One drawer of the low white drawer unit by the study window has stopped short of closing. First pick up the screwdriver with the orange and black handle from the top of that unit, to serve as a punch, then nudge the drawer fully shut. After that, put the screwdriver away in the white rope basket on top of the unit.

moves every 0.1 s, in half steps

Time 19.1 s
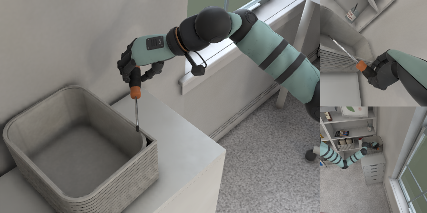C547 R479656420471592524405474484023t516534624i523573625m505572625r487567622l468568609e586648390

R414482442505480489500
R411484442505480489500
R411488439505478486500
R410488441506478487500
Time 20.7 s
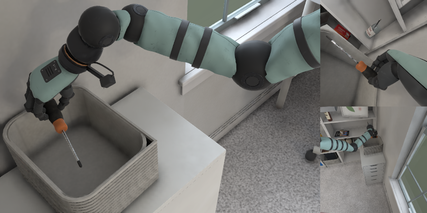C547 R437651390484595525414499449023t514534624i523572625m505572625r487567622l468568609e542622390

R498536503
R499564504497502501500
R501588503496504499500
R502602501
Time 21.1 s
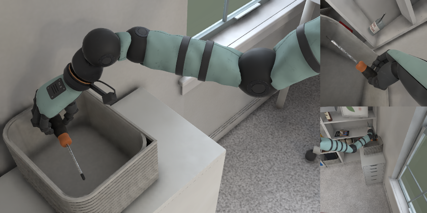C547 R437667391485596523413499451023t514534624i523572625m505572625r487567622l468568609e545625388

R499604502
R502604501
R502600501
R501584498
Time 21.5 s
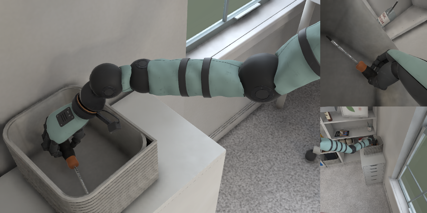C547 R437689391486596523413499451023t514534624i523572625m505572625r487567622l468568609e546627386

R500562500t506528488i499481495m500488496
R500540500t502510497i500493499m500496499
R500524500t500499500i500501500m500501500
R498512499r500501500l500501500
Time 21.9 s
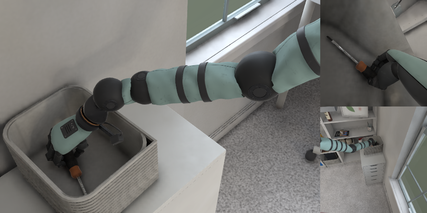C547 R437697391485596523413498451027t515532624i523574625m505573625r487567622l468568609e545625386

Rt499500500i500501500m500501500r500502500l500502500
Rm500501500
Rt500498500i500503500m500503500r500504500l499504500
Rt501492499i501507500m500507500r499507500l499507500
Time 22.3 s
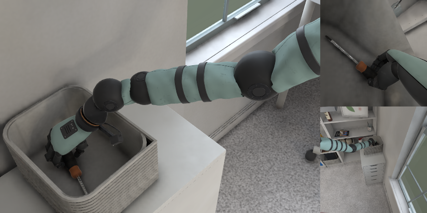C547 R437698391485596523413498451031t514530624i523576625m505575625r487570622l467571610e544625386

Rt501485499i501509500m500508500r499508500l498508500
Rt501487500i501506500m500505500l499505500
R500492500t500494500i500501500m500501500r500501500l500501500
R500478500t500496500i500501500m500502500r500502500l500502500
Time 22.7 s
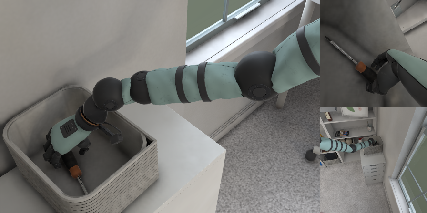C547 R437696391485596523413498451050t515517624i524583625m505581625r487576622l466577610e544625386

R500454500t500498500i500501500m500501500r500502500
R500426500i500499500m500500501
R499408502t500495500i500503500m500503500r499506500l499505500
R499402502t500492500i501507500m500507500r499508500l498508500
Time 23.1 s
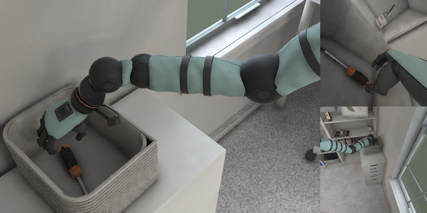C547 R437680391485596523413498451055t515514624i524584625m505584625r486581622l465581610e547628386

R500398500t500489500i501511500m500510500r499511500l498510499
R500396500t500488500i501511500m500511500r499511500l498509498
R500398500t500490500m500508500r499509500l499507498
R497402501m500504500l499503499
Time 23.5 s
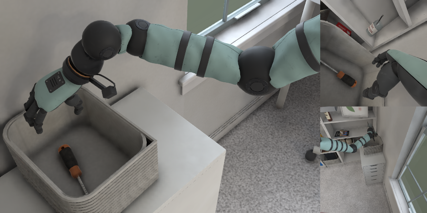C547 R437657391484596524413498451081t515501624i525596626m505596625r485593622l462593608e544625389

R497418501i500499500m500500499l500502499
R500442500m500498500
R500468500i500498500l500501500
hold
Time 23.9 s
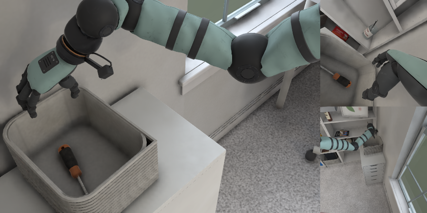C547 R437646391485596524413498451081t515499624i525595626m505594625r485595622l462594607e540619392

Rl500499501
Rl500499500
R500500500
hold
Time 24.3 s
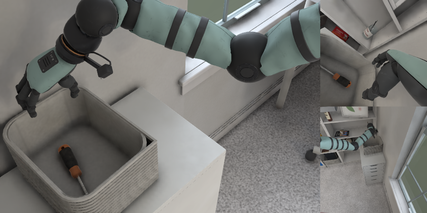C547 R437646391485596523413498451081t515499624i525594626m505594625r485595622l463590609e539618392

hold
hold
hold
hold
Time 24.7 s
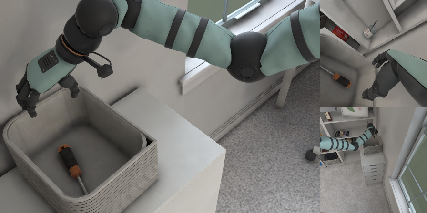C547 R437646391485596523413498451081t515499624i525594626m505594625r485595622l463589609e539618392

hold
hold
hold
hold
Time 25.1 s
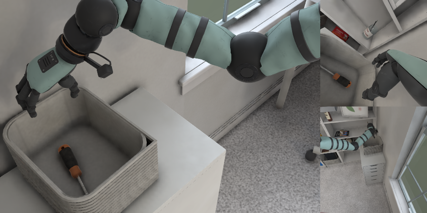C547 R437646391485596523413498451081t515499624i525594626m505594625r485595622l463589609e539618392

done
